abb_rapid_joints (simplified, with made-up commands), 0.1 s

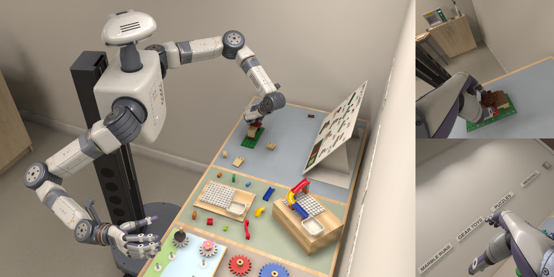R joints -61 17 65 123 6 25 130, 253 -556 327, 93 35 9, 29 -87 39, 96, tips 15 -12 123, 21 106 124, 4 106 125, -13 107 122, -28 104 102. L joints 91 30 -117 83 103 -103 -137, 487 265 89, 9 31 -95, 97 -25 1, 16, tips 16 -25 124, 15 -67 125, 7 -45 63, -10 -42 56, -22 -42 51. Torso joints 672. Base. Camera 529 -1186 1206, -14 75 -64, 99 15 -4
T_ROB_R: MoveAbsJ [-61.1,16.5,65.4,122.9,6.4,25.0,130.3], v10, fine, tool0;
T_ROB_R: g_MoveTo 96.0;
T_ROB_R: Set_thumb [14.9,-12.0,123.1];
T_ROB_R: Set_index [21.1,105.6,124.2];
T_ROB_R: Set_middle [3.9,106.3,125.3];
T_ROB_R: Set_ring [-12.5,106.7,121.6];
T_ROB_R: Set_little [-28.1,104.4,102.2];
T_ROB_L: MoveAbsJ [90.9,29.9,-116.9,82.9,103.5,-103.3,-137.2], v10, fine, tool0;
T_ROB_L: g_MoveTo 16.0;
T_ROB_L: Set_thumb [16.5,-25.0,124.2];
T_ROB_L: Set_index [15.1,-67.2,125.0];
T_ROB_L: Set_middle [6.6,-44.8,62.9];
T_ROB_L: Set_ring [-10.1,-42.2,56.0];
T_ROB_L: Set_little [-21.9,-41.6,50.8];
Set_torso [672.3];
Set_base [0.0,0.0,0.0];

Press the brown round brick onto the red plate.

T_ROB_R: MoveAbsJ [-61.1,16.5,65.3,122.9,6.4,25.1,130.2], v10, fine, tool0;
T_ROB_L: MoveAbsJ [91.7,29.8,-117.9,83.1,104.2,-102.7,-137.3], v40, fine, tool0;
T_ROB_L: g_MoveTo 18.6;
T_ROB_L: Set_thumb [16.7,-23.7,124.0];
T_ROB_L: Set_index [15.2,-68.6,124.8];
T_ROB_L: Set_middle [6.6,-44.8,62.8];
T_ROB_L: Set_ring [-10.3,-42.5,55.7];
T_ROB_L: Set_little [-21.5,-41.6,50.7];
Set_torso [673.3];
